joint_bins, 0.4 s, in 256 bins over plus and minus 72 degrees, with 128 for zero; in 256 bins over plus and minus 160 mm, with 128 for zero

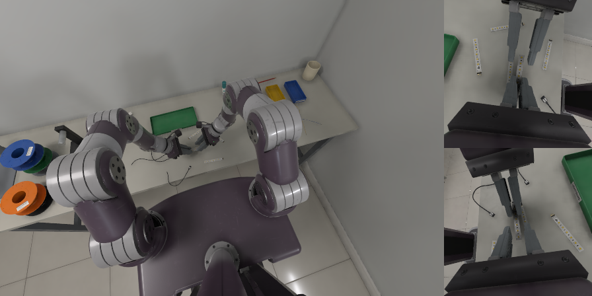R joints -3 43 58 62 -109 -45 -154, 420 -25 54, -4 66 -75, 100 4 -2, 28. L joints -3 39 62 65 78 39 22, 416 34 44, 3 -62 -79, -100 -5 0, 11. Torso joints 754. Camera 2 -18 849, 42 -13 -90, -29 -96 0

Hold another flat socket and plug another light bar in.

126 130 129 126 131 129 127 76 128 128 128 128 128 128 128 0 128
